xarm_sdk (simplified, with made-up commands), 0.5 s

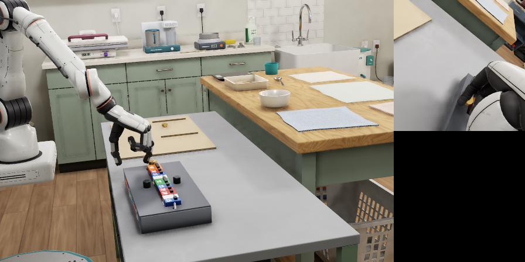R 460 -328 82, -6 0 -100, 100 2 -6, 45, tips 21 18 176, 21 108 177, 9 62 105, -14 57 94, -30 56 85. Base. Camera 339 -1883 605, 20 94 -27, 97 -23 -5
arm.set_servo_cartesian([460.3, -327.9, 81.8, -176.8, -0.3, 91.2])
arm.set_gripper_position(281)
arm.move_thumb(21.4, 18.5, 176.3)
arm.move_index(21.4, 107.9, 177.4)
arm.move_middle(9.0, 61.6, 105.2)
arm.move_ring(-13.8, 57.2, 94.0)
arm.move_little(-30.0, 55.8, 84.9)
base.move(0.0, 0.0, 0.0)

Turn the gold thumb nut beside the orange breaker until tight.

arm.set_servo_cartesian([493.9, -336.1, 81.9, -176.9, -0.2, 91.2])
arm.set_gripper_position(317)
arm.move_index(20.7, 120.1, 178.5)
arm.move_middle(9.1, 61.6, 105.3)
arm.move_ring(-13.8, 57.1, 93.3)
arm.move_little(-30.5, 55.7, 84.3)
base.move(0.1, 0.0, 0.0)
